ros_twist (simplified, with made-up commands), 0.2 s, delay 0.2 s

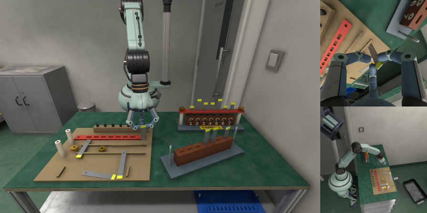R 561 93 144, 16 3 -99, 96 21 16, 18, tips 0 -15 131, 17 7 132, -16 7 132. Base. Camera 1040 156 493, -88 1 -47, 1 100 0

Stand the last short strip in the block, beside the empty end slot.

twist: {linear: {x: 0.039, y: 0.223, z: 0.042}, angular: {x: 0.13, y: -0.22, z: 0.17}}
gripper: {position: 0.003}
thumb: {thumb_x: 0.000, thumb_y: 0.000, thumb_z: 0.000}
index: {index_x: 0.000, index_y: 0.000, index_z: 0.000}
middle: {middle_x: 0.000, middle_y: 0.000, middle_z: 0.000}
cmd_vel: {linear: {x: 0.000, y: 0.000}, angular: {z: 0.00}}
